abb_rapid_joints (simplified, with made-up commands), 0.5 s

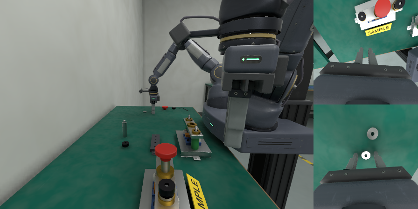R joints 19 42 -2 99 -31 36 0, 459 -341 14, 1 0 -100, 9 -100 0, 48. L joints 51 4 10 103 -18 61 -55, 302 485 217, 0 0 -100, -35 -94 0, 15. Torso joints 508. Base. Camera 413 696 314, 2 -97 -23, -100 -2 1
T_ROB_R: MoveAbsJ [19.0,41.9,-1.6,99.0,-31.2,35.6,-0.2], v10, fine, tool0;
T_ROB_R: g_MoveTo 48.4;
T_ROB_L: MoveAbsJ [50.5,3.5,9.8,102.9,-18.0,61.3,-54.5], v10, fine, tool0;
T_ROB_L: g_MoveTo 14.8;
Set_torso [508.2];
Set_base [0.0,0.0,0.0];

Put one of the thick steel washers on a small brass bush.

T_ROB_R: MoveAbsJ [19.0,42.0,-1.6,98.8,-31.1,35.9,-0.3], v10, fine, tool0;
T_ROB_R: g_MoveTo 0.4;
Set_base [0.0,0.2,0.0];
